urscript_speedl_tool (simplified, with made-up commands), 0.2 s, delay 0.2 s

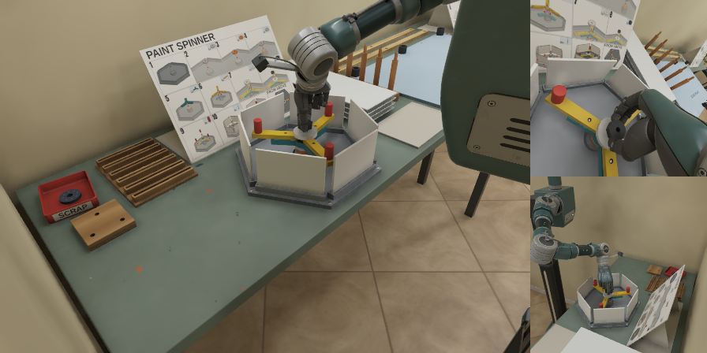R 72 425 775, -2 100 -2, 15 2 99, 26, tips 13 26 124, 24 65 124, 6 69 125, -10 43 56, -22 42 51. Base. Camera 529, -3 60 80, 100 5 0

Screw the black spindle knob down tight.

speedl(in_tool([-0.002, 0.002, 0.001, -0.01, 0.00, 1.60]), a=5)
rq_move(226)
set_thumb([0.007, 0.004, 0.000])
set_index([0.000, 0.000, 0.000])
set_middle([0.000, 0.000, 0.000])
set_ring([0.000, 0.000, 0.000])
set_little([0.000, 0.000, 0.000])
set_base([0.000, 0.000, 0.00])
